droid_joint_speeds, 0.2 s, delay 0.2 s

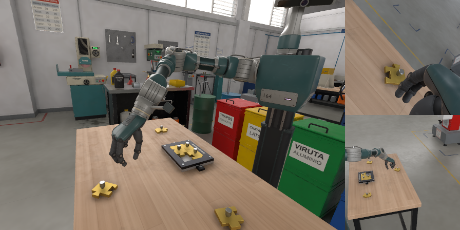R joints 100 43 -118 84 -110 43 -126, 676 -206 64, -1 1 -100, 100 1 -1, 28, tips 15 25 124, 24 68 125, 6 68 126, -10 40 66, -22 39 59. Torso joints 692. Base. Camera 907 217 362, -66 -68 -31, -73 69 4

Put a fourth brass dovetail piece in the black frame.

[-0.27, -0.41, 0.23, -0.98, 0.55, -0.02, -0.75, 0.70, 0.000, 0.000, 0.000, 0.000, 0.000, 0.000, 0.000, 0.000, 0.000, 0.000, 0.000, 0.000, 0.000, 0.000, 0.000, 0.000, 0.000, 0.000, 0.00]
